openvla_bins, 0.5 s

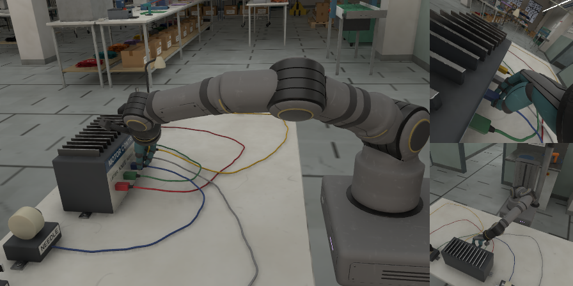R -179 49 944, -26 85 46, 26 -40 88, 10, tips 13 27 104, 18 51 106, 4 49 105. Base. Camera 477, -4 -91 -40

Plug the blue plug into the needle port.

128 128 128 128 128 128 90 128 116 129 128 139 128 128 139 129 128 128 128
